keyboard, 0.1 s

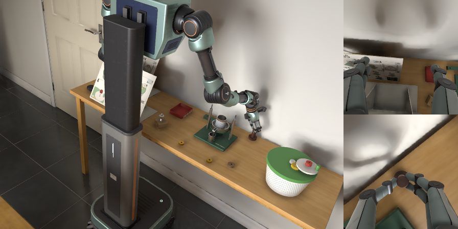R 582 1008 1437, 36 93 11, 30 0 -96, 15, tips 0 -14 145, 12 18 146, -12 17 146. L -28 700 1841, 28 87 41, 82 0 -57, 126, tips 0 75 145, 12 -74 147, -12 -74 147. Base. Camera 1862, 6 55 83, 100 -10 0

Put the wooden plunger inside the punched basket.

R> a5 r17 w1 x14 thumb 0 1 -1 middle 0 -1 0
